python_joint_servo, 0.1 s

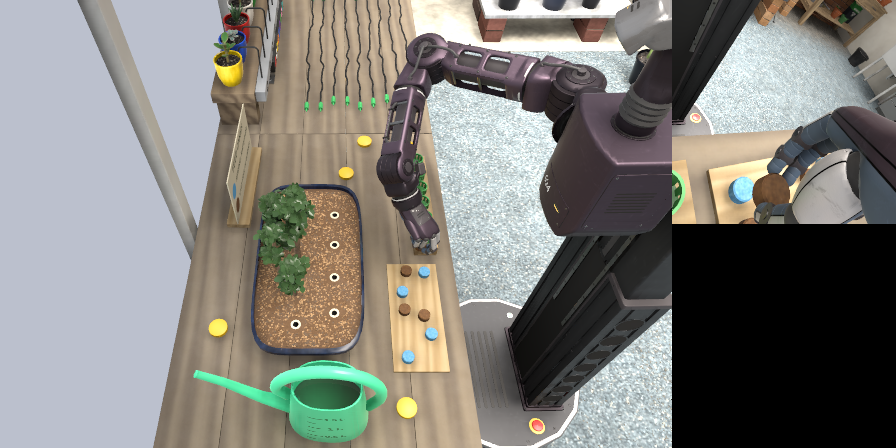R joints 83 40 -112 112 112 -51 -74, 334 -50 106, 1 1 -100, -64 77 0, 21, tips 13 21 105, 20 55 105, 5 56 106, -8 36 48, -18 35 44. Torso joints 720. Base. Camera 537 601 1060, -1 -60 -80, -100 2 -1
arm.servo_j([1.448, 0.704, -1.951, 1.959, 1.961, -0.884, -1.294])
arm.gripper.move(0.021)
arm.move_thumb(0.013, 0.021, 0.105)
arm.move_index(0.020, 0.055, 0.105)
arm.move_middle(0.005, 0.056, 0.106)
arm.move_ring(-0.008, 0.036, 0.048)
arm.move_little(-0.018, 0.035, 0.044)
torso.move(0.720)
base.move(0.000, 0.000, 0.000)

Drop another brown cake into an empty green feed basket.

arm.servo_j([1.461, 0.800, -1.954, 2.007, 1.974, -0.940, -1.356])
arm.gripper.move(0.007)
arm.move_thumb(0.013, 0.030, 0.103)
arm.move_index(0.019, 0.053, 0.105)
arm.move_middle(0.005, 0.051, 0.104)
